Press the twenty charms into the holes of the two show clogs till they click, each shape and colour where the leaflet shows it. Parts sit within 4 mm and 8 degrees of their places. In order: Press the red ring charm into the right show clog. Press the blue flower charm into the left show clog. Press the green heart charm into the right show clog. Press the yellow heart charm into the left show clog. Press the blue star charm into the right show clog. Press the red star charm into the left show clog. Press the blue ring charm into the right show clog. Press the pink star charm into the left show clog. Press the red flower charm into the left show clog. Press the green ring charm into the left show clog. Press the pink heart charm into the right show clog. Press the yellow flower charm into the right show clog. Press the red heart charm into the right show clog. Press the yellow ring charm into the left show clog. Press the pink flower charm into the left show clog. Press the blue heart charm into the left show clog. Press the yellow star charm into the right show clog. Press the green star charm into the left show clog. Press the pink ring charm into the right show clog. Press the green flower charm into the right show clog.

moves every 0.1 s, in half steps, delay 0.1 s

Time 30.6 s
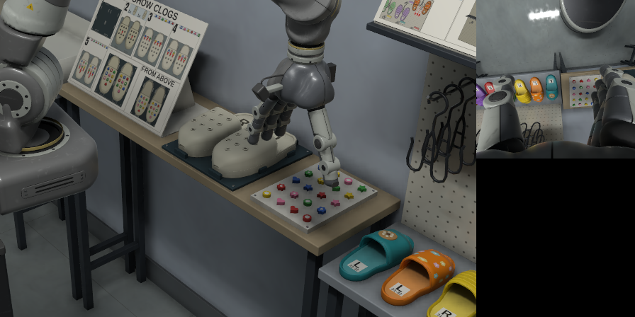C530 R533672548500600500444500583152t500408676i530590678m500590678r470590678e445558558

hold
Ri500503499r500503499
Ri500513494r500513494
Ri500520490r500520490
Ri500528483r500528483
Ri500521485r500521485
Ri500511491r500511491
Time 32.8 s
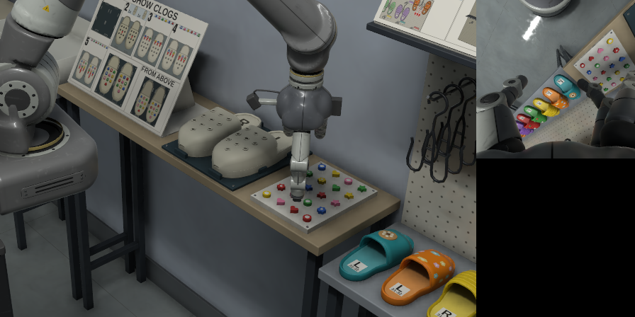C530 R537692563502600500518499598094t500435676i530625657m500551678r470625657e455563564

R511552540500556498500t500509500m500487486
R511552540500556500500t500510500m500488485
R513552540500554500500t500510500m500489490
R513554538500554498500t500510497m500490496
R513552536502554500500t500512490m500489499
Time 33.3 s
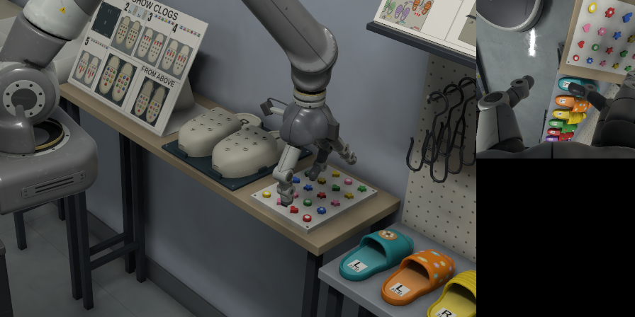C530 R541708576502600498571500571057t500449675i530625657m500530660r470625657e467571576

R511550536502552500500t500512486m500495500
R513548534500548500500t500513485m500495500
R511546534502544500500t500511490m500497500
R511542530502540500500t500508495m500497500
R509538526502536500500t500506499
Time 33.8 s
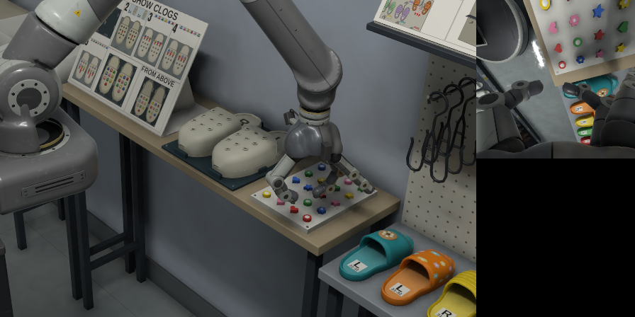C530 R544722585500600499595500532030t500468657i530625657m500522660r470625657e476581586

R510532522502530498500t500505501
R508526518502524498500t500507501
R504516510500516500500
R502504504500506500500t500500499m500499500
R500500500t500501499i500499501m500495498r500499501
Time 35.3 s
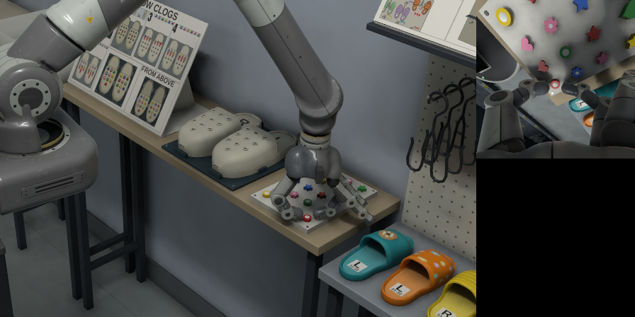C530 R545735589500600500599500513020t500477658i530622659m500520660r470622659e483590590

hold
Rt500505500i500502498m500495500r500502498
hold
Rm500495500
Rt500504500i500503497m500495500r500503497
Rt500498500m500499500
Rt500500499i500502498m500497498r500502498
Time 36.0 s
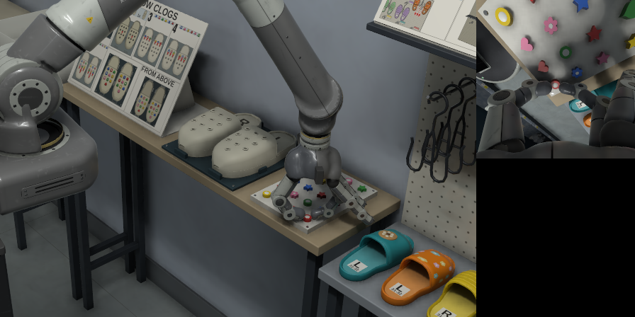C530 R545735589500600500599500513012t500481658i530621661m500515660r470621661e482590590

Rt500501498i500498502m500495497r500498502
Ri500495504r500495504
Rt500503499i500494504r500494504
Ri500495504r500495504
Ri500493504r500494504
Ri500493505r500493505
R500494500i500495503r500496503
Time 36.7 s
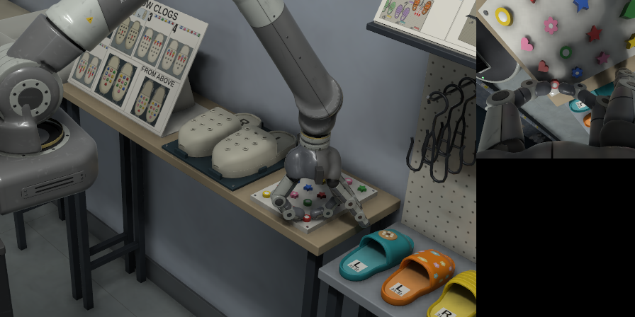C530 R545735589500600500599500513011t500480658i530609669m500515660r470610668e483590590

R500484500i500495503r500496502
R500474500r500499500
R496466506
R483464528i500497502r500497502
R471466553i500497502r500495503
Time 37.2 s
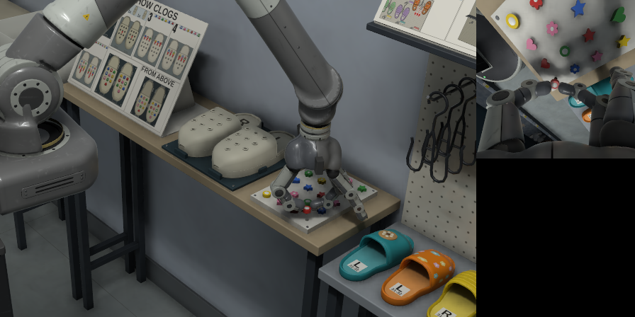C530 R545729590500600500599500512011t500481658i530605672m500515660r470607670e480586590

R458466575e453476539
R450466591500502500500e445476545
R442470603e443478545
R440472609500502502500
R440474611500502502500i500501499r500498501
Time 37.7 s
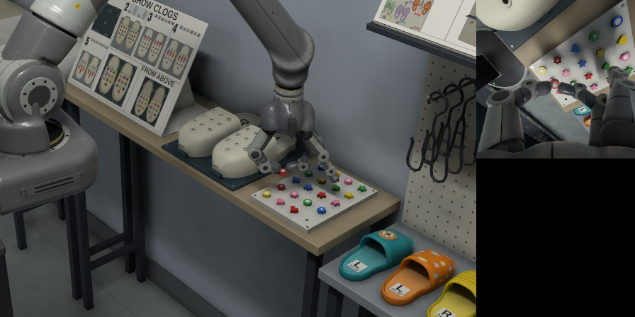C530 R530719617500600500599500511011t500481658i530602673m500515660r470603673e463578602

R438478613
R436482615500502500500
R438486615i500498501r500499500
R438490613
R440492611500502502500
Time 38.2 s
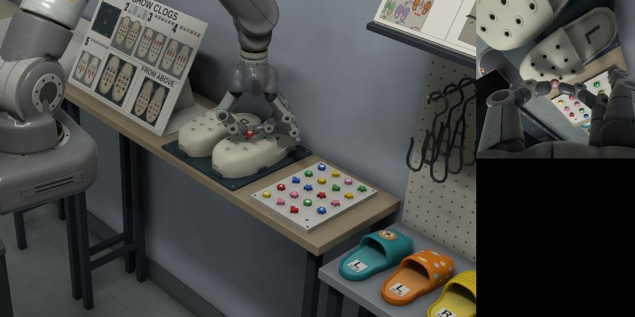C530 R512714649500600500600500509011t500481658i530602673m500515660r470600674e449577614

R442494607
R446498599502502500500
R454498581
R467498559
R483500532
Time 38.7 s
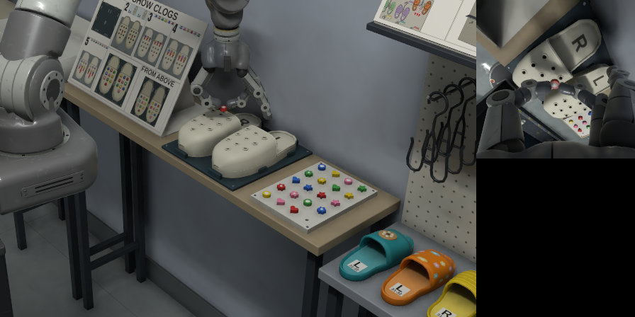C530 R499713673500600500600500507011t500481658i530601674m500515660r470600673e441581623

hold
hold
hold
R502506504
R506514506
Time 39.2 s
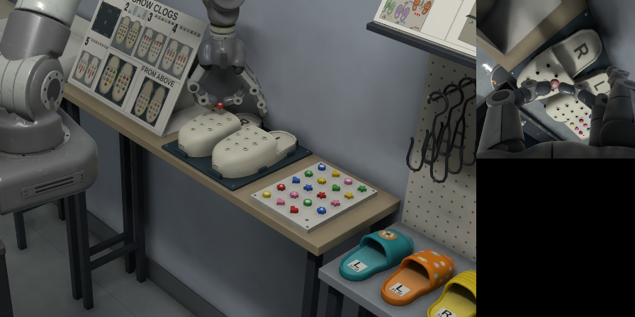C530 R498714675500600500600500508011t500481658i530601674m500515660r470600673e441582624

R506516504
R502514502
R500514500
R500516500
hold
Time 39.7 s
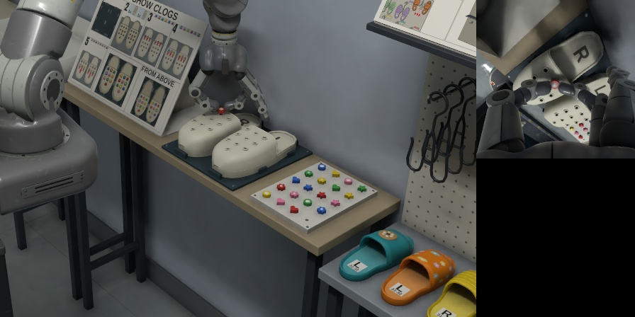C530 R499718675500600500600500508011t500480658i530601674m500515660r470600673e443585626

hold
hold
R500506500t500505497m500495498
R500510500t500507496i500500499m500491496r500501500
R500512500t500509495i500498500m500487494r500498501
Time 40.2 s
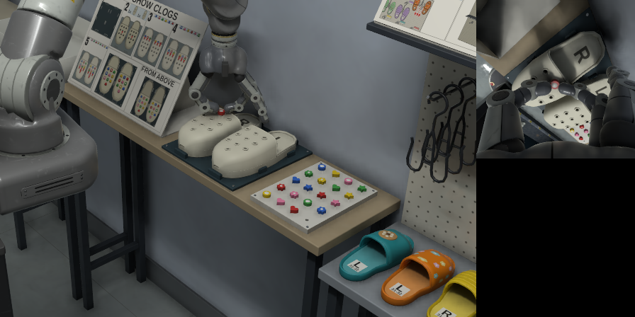C530 R499719675500600501600500508011t500481657i530600674m500515659r470601673e443585626

R500518500i500497501r500496502
R500520500i500496502r500495502
R500520500t500509497
R500520500
hold
Rt500509497i500499501r500499501
hold
Rt500507498m500490496
R500514500t500502499m500496499
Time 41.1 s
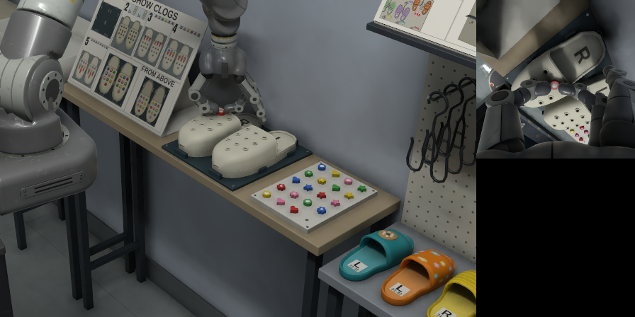C530 R499719675500600501600500508011t500480657i530595676m500515659r470595676e443585626

R500508500t500499500i500500499m500501500r500501499
R500504500t500498500
R500498500i500501499
R500490498
R500482494500502500500t500498501i500508497m500504501r500507497e488492498
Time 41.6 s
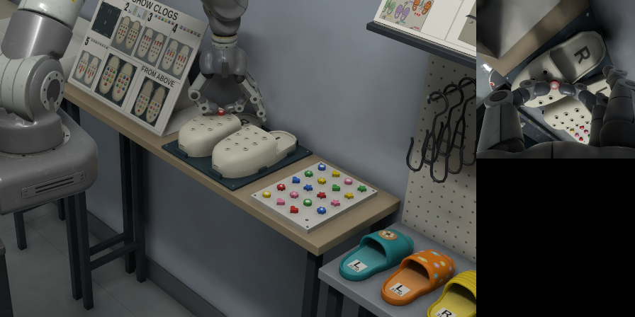C530 R499719675500600501600500508014t500478657i530596675m500515658r470596675e443585626

R509478470500514500500t500499501i500518491r500517490e488482488
R519478442500530500500i500520488m500504501r500520488
R536484419500544500500i500515490r500518488
R550494405500556502500i500511492m500502501r500512491
R562506399500566502500i500508493r500507494
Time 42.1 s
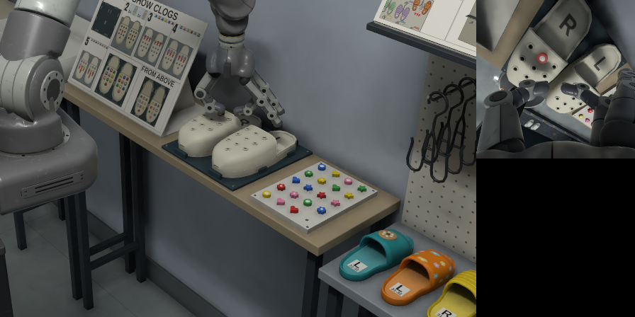C530 R505714661500600501598500481019t500477657i530618663m500520659r470618662e441580621

R570512395498572500500r500504496
R574518394498576500500i500505496r500503498
R576522396500580500500i500503497
R576526396500580500500i500504496
R576528398500580500500
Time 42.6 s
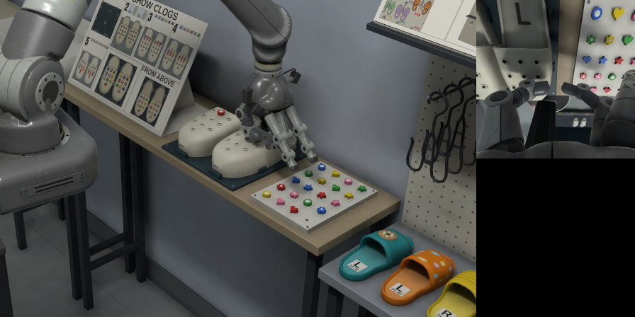C530 R527719629499600500554501416020t500477658i530623658m500520660r470625657e454584618

R578532402498578498500
R578534404498572498500
R572534408500566498500
R566532415500560498500
R555530433500548500500
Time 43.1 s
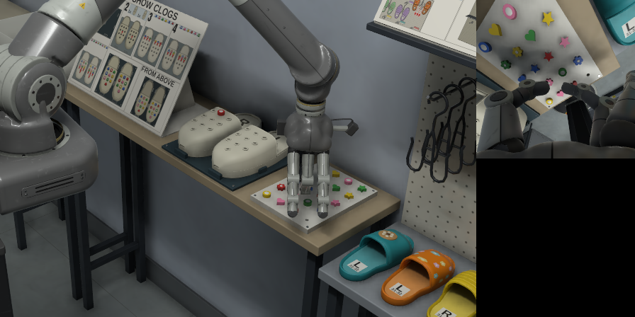C530 R547728603500600500488500401020t500477658i530625657m500520660r470624657e471598617

R543526451500536500500
R523514472500520498500
R506502490
hold
hold
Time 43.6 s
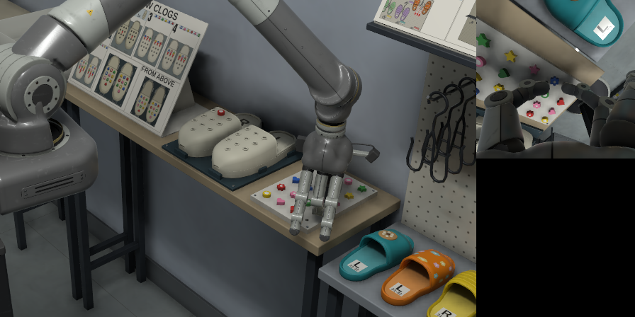C530 R553732596500600500471500404020t500477658i530625657m500520660r470624657e477603616

R500510500
R500516502
R500516502
R500512500
R500506500
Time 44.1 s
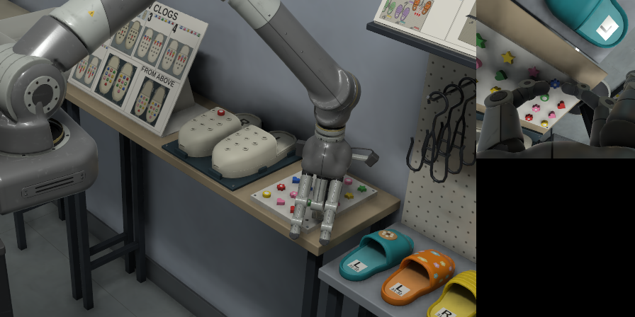C530 R553735596500600500471500404020t500477658i530625657m500520660r470624657e478605616

hold
hold
Rt500505500m500495500
hold
Rm500495500
Rt500503500m500495500
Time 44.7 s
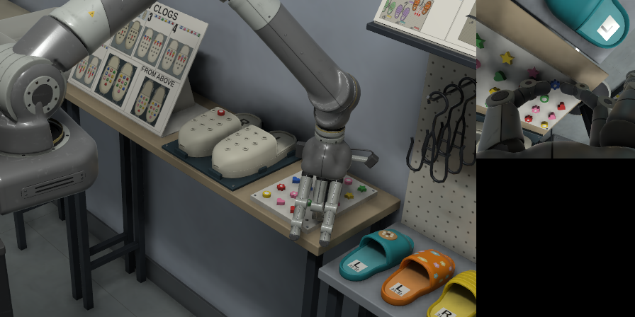C530 R553735597500600500471500404012t500481658i530625657m500517660r470624657e478605616

Rt500499500m500499500
Rt500500499i500497503m500497498r500498502
R500502500498500500500t500501498i500493506m500496497r500494505
Rt500503499i500493506m500495498r500492506
Rt500503499i500492506r500492506
Ri500492506r500492506
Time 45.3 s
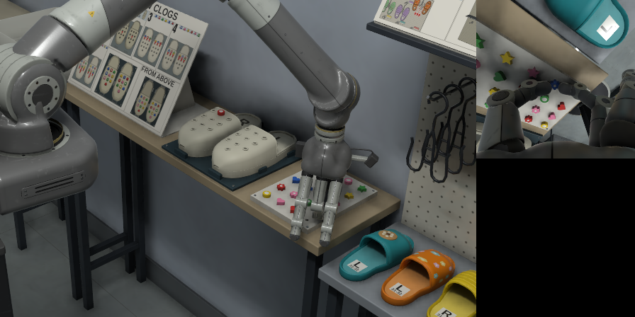C530 R553735597500600499471499404011t500481657i530618662m500515659r470617663e478605617

Ri500492506r500492505
Ri500492505r500492505
Ri500492505r500492505
R500498500i500493504r500492505
R500490500i500493504r500493504
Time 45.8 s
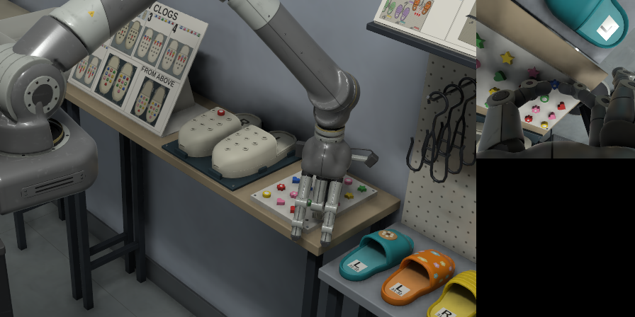C530 R553735597500600499471499404010t500481658i530607670m500514660r470607670e478605617

R500480500
R500470500
R492466512500494500500
R477466536500480500500e468472511
R463466559500468500500e456466517
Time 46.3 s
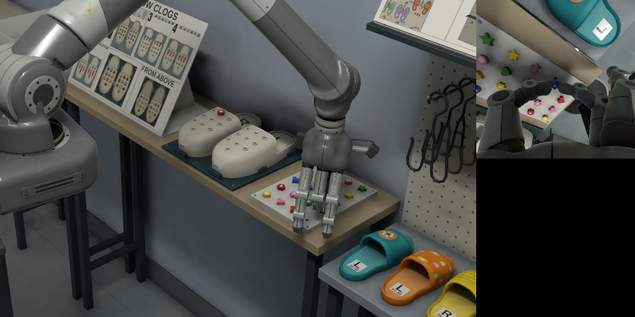C530 R552728599500600500475500403010t500481658i530601674m500514660r470600674e473599617

R452466579500458500500e448462517
R444468591500452502500
R438470599500448502500
R436472603500444500500
R436476607500444500500
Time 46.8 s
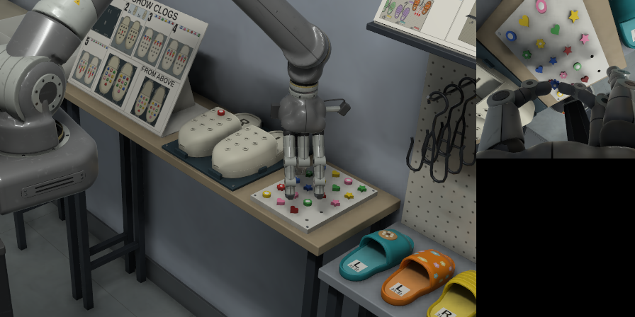C530 R537719623501600500519500402010t500481658i530601674m500514660r470600674e457589621

R438478603500446502500
R442482595498448502500
R450486583500456502500
R458490569500466502500
R473494545500476500500
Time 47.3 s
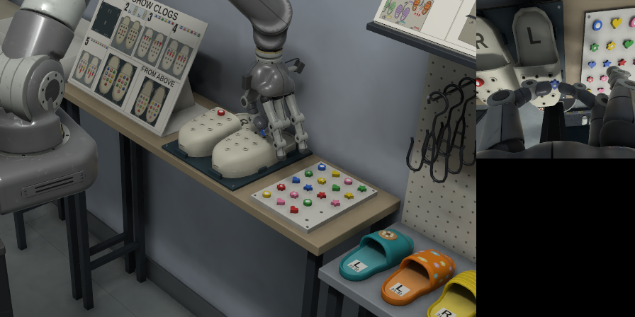C530 R521714648500600499563499422010t500481658i530601674m500514660r470600674e446585624

R488498520
hold
hold
hold
R502512502
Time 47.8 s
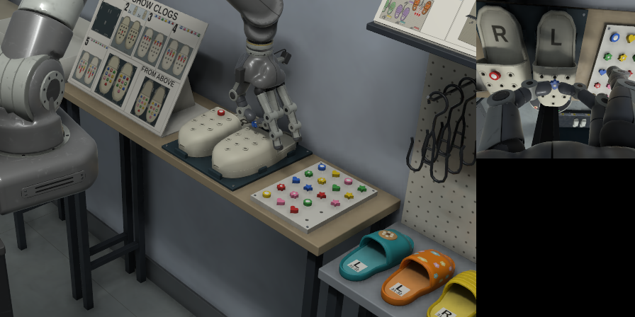C530 R519714652501600499568499427010t500481658i530601674m500514660r470600674e445585624

R504522502500502500500
R504524502
R502518500
R500508498502500500500
hold
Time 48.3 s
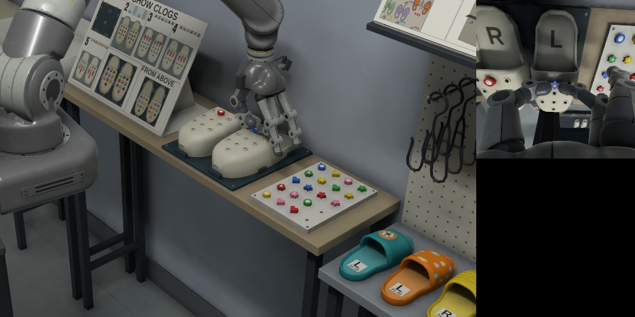C530 R519719653500600499568499426010t500481658i530601674m500514660r470600674e447587626

hold
hold
R500506500t500506497i500501499m500493497r500501499
R500510500t500509495i500499500m500488494r500499500
R500514500i500497501m500487494r500498501
R500518500i500496502r500496502
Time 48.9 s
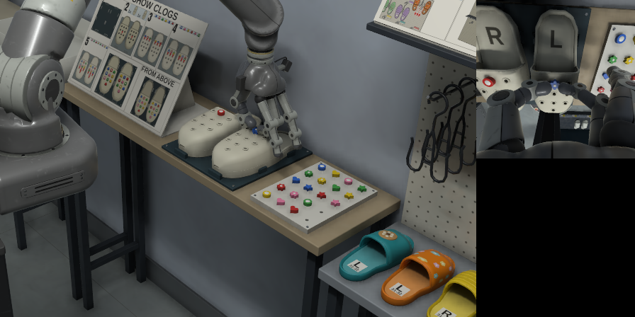C530 R519719653501600500568500426010t500481657i530600673m500515660r470600673e448587626

R500520500i500496502r500496502
R500520500t500509496m500486493
R500522500
hold
hold
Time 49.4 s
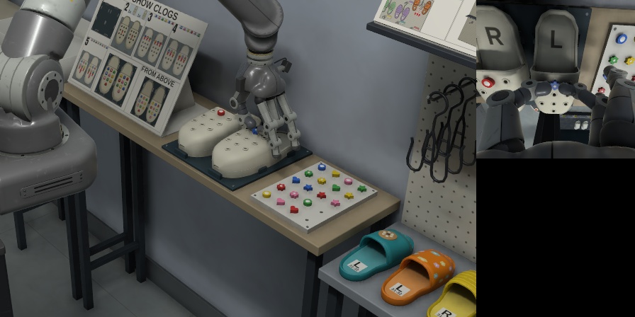C530 R519720653501600501568500426011t500481656i530596675m500515658r470596675e448588626

R500514500t500507498i500499501m500489496r500499501
R500508500t500502499i500499500m500496499r500499500
R500504500t500499500i500501500m500501500r500501500
R500500500i500501500r500501500
R500492500t500499500
R502482498500502500500
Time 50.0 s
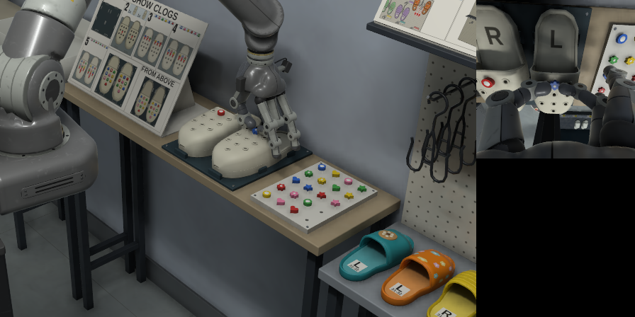C530 R519719653500600500568500426012t500480657i530597676m500515658r470597676e447587626

R518468486500510500500t500498501i500511494m500504501r500511494
R537464473500518502500t500498501i500516490r500517490
R553480457500526502500t500498501i500516490r500516490
R565502449500534502500i500516489m500502501r500515489
R575520444500538502500i500512491r500512490
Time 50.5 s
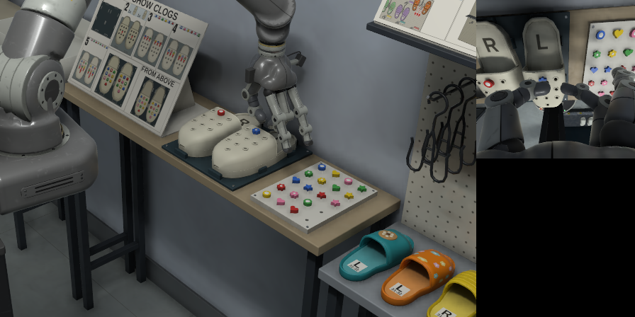C530 R528713646500600500554500416018t500478657i530612666m500519659r470613666e452588623

R581532440502540500500i500509493r500510493
R583544436500540498500i500505496
R581548436500540498500i500503497r500503498
R577552440500538498500e562562497
R571550446500536498500e556562495
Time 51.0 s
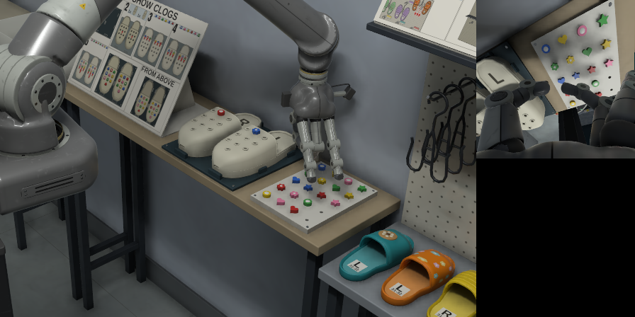C530 R548722631499600500522500403019t500478658i530625657m500520660r470624657e467599623

R559542455500530498500e548554491
R547532465500522498500i500503497e538542489
R524518481502512498500i500503497e520522494
R508506494i500503497e504504498
R500500500500500498500i500506494
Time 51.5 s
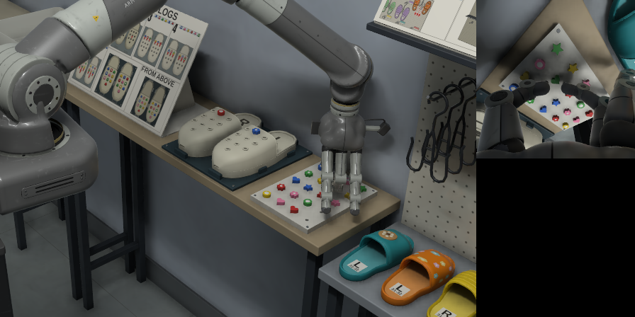C530 R563732620499600501498501400019t500478658i530618663m500520660r470625657e479612621

hold
hold
R498506500498500498500
R498510500
R500512502
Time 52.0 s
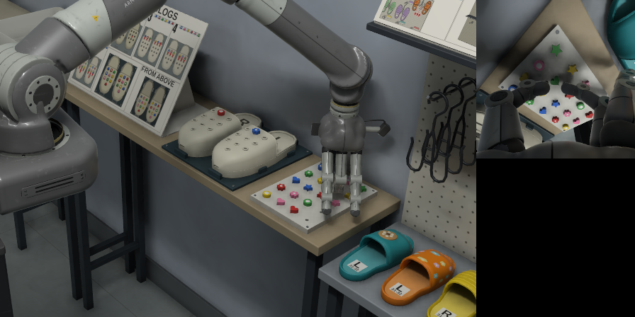C530 R563733620500600500498500400019t500478658i530619662m500520660r470625657e478613622

R502510500
R500506498
hold
hold
R500500500500498500500t500504500m500496500
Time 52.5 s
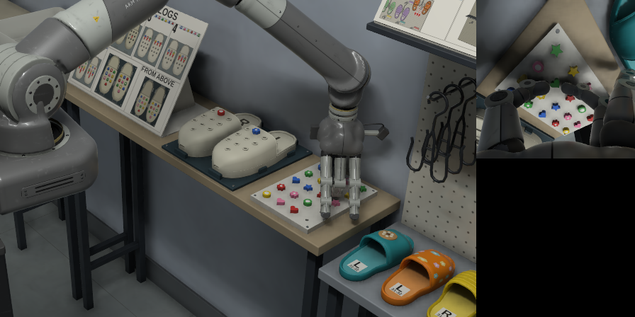C530 R563735620500600500498500400019t500478658i530619662m500520660r470625657e479614622

Rt500505500
Rm500496500
Rt500504500m500496500
Rt500503500m500496500
Rt500499500m500499500
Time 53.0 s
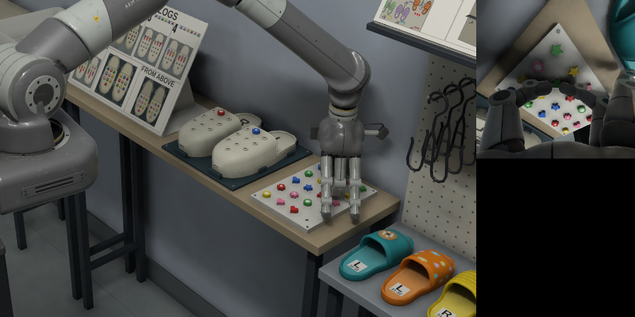C530 R563735620500600500499500400010t500482658i530619662m500516660r470625657e479614622

R500502500t500501498i500504496m500497498r500497502
Ri500499500m500496498r500493506
Rt500503498i500497503m500495498r500493506
Ri500497503r500492506
Ri500498502r500492506
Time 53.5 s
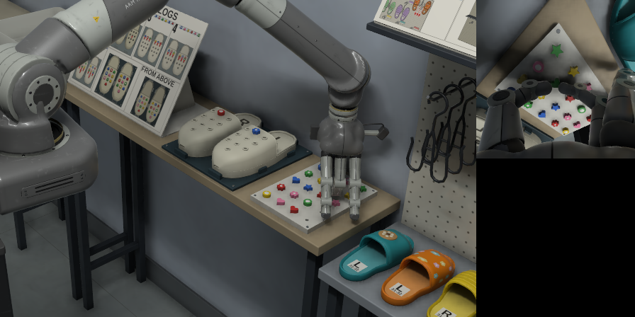C530 R563735620500600500499500400010t500481658i530615666m500515660r470619662e479614621

Ri500497502r500492506
Rr500492505
R500500500i500498501r500492505
R500494502i500497502
R500486502i500496503r500492505
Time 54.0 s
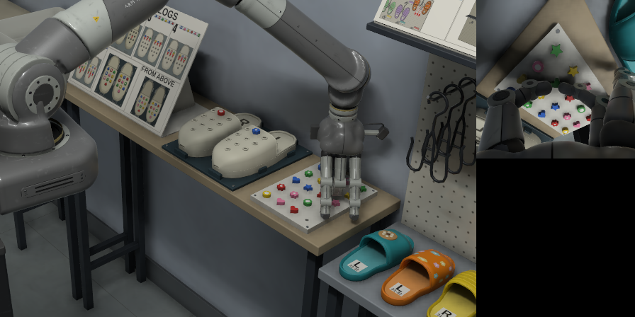C530 R563735619500600499499499400010t500481658i530611668m500515660r470611668e479614622

R500476500i500496503r500492504
R498468500500498498500i500498501r500494503
R484464508500478500500i500502498r500496502
R466464517500452500500i500502498
R453466527500432500500i500498501
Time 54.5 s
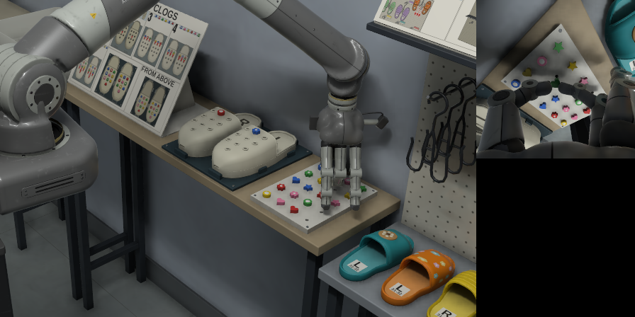C530 R560727621501600500511500401010t500481658i530608670m500515660r470601673e474605620

R443466535500418500500i500495503
R437468543500406502500
R433470551498398502500
R431472559498396502500i500497501
R427472564498396502500
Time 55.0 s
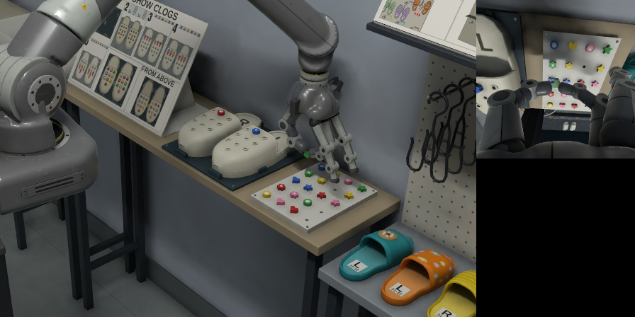C530 R544718633501600500583499445010t500481658i530604672m500515660r470600674e464589616

R427474566498396502500i500497501
R427478566498396502500
R427484568498396502500
R429488568500396502500
R433494567500396502500
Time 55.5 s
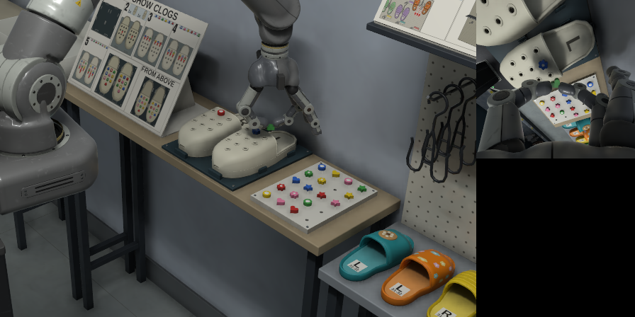C530 R523712651501600500591499542010t500481658i530600673m500515660r470600674e456580612

R437500561500398500500
R443504557500404500500
R449506551498412502500
R459508541498426502500
R469508531500444502500e498506508
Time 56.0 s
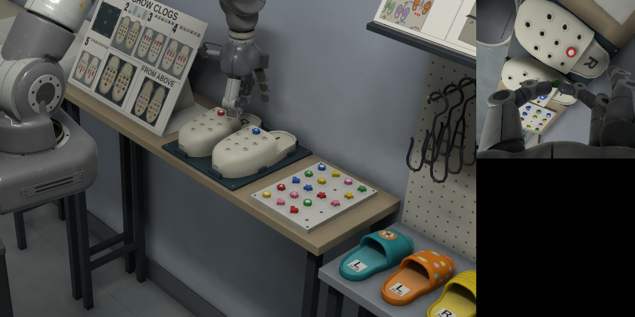C530 R507713667501600499520501598010t500481658i530600673m500515660r470600674e455580612

R482504516502470500500
hold
R500500500
hold
R500502500500500502500
